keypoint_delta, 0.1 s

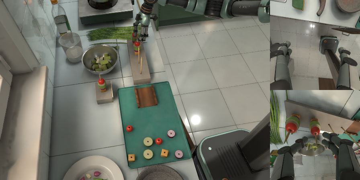R -9 846 937, -29 94 -20, 44 -5 -90, 38, tips 0 -28 146, 12 28 146, -12 26 147. L 361 736 29, 0 100 0, -25 0 97, 126, tips 0 75 145, 12 -74 147, -12 -74 147. Base. Camera 1014, -2 82 57, 100 3 0

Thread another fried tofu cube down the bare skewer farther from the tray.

R502456494499501505502500497t500499500i500499500m500501500 L500500500501499500501500500 B500500500
